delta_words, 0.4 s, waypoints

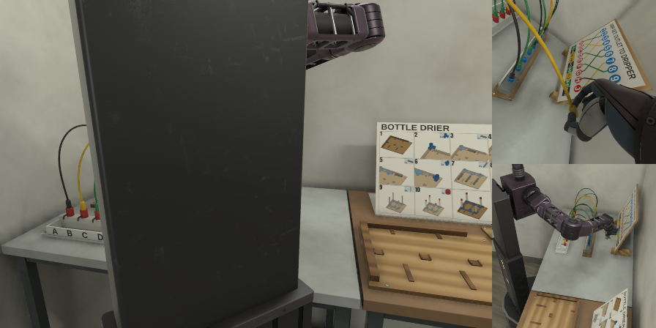R 38 165 1010, 11 99 -1, -80 9 59, 2, tips 14 28 90, 16 48 92, 6 38 53, -9 36 47, -18 35 43. Base. Camera 420, 0 27 96, 100 1 0

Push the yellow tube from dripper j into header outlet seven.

R left 77 up 89 near 33 tipnear 22 ccw 5 tipleft 15 close 2t502513493i501488492m500500500r500499500l501499500 B500500500
